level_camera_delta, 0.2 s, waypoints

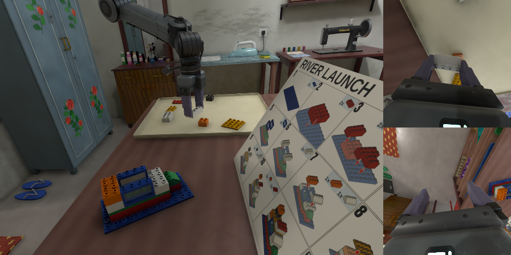R -483 139 383, 0 100 0, 94 0 35, 94. L -15 269 683, 0 100 0, 55 0 83, 62. Base. Camera 351, -4 45 89, 100 9 0

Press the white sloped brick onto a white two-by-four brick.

R500500500 L494498477500519500489 B500500500
